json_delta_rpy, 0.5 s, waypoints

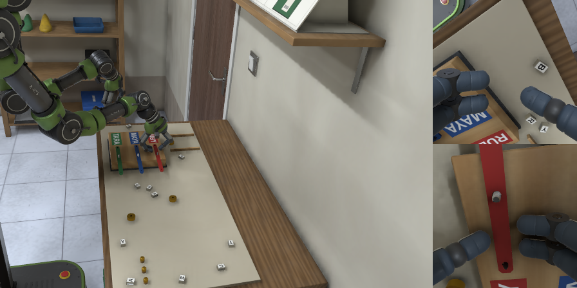R 553 122 54, 0 0 -100, -100 1 0, 22, tips 0 -21 129, 12 18 131, -12 19 131. L 413 365 137, 3 -1 -100, 61 79 1, 26, tips 0 22 129, 12 -21 131, -12 -21 131. Base. Camera 315 -1307 957, 28 81 -51, 96 -27 10

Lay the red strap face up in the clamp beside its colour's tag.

{"right": {"position": {"x": -0.4, "y": -0.4, "z": 17.1}, "grip": 0.21, "thumb": {"thumb_x": 0.0, "thumb_y": -1.4, "thumb_z": 0.8}, "index": {"index_x": 0.0, "index_y": 2.2, "index_z": 0.0}, "middle": {"middle_x": 0.0, "middle_y": 2.7, "middle_z": 0.0}}, "left": {"position": {"x": -0.1, "y": -0.5, "z": 0.2}, "rotation": {"roll": 0.3, "pitch": 0.0, "yaw": -0.1}, "grip": 0.21, "thumb": {"thumb_x": 0.0, "thumb_y": 0.8, "thumb_z": 0.2}, "index": {"index_x": 0.0, "index_y": -0.1, "index_z": -0.1}, "middle": {"middle_x": 0.0, "middle_y": -0.1, "middle_z": -0.1}}}
